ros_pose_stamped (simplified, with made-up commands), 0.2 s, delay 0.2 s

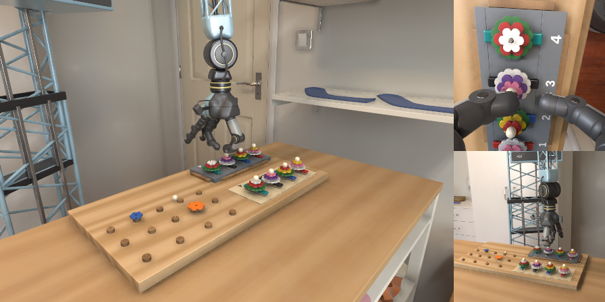R 619 65 79, 0 0 -100, -89 46 0, 20, tips 0 -23 156, 30 125 157, 0 21 160, -30 121 160. Camera 895 -757 373, -28 90 -32, 95 30 -1
pose: {position: {x: 0.6185, y: 0.0654, z: 0.0790}, orientation: {x: -0.517, y: 0.856, z: -0.002, w: 0.001}}
gripper: {position: 0.0203}
thumb: {thumb_x: 0.0000, thumb_y: -0.0227, thumb_z: 0.1564}
index: {index_x: 0.0303, index_y: 0.1249, index_z: 0.1567}
middle: {middle_x: 0.0000, middle_y: 0.0209, middle_z: 0.1600}
ring: {ring_x: -0.0303, ring_y: 0.1214, ring_z: 0.1599}

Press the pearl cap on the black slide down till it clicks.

pose: {position: {x: 0.6172, y: 0.0657, z: 0.0644}, orientation: {x: -0.518, y: 0.856, z: -0.001, w: -0.001}}
gripper: {position: 0.0210}
thumb: {thumb_x: 0.0000, thumb_y: -0.0233, thumb_z: 0.1577}
index: {index_x: 0.0303, index_y: 0.1248, index_z: 0.1568}
middle: {middle_x: 0.0000, middle_y: 0.0204, middle_z: 0.1598}
ring: {ring_x: -0.0303, ring_y: 0.1254, ring_z: 0.1562}
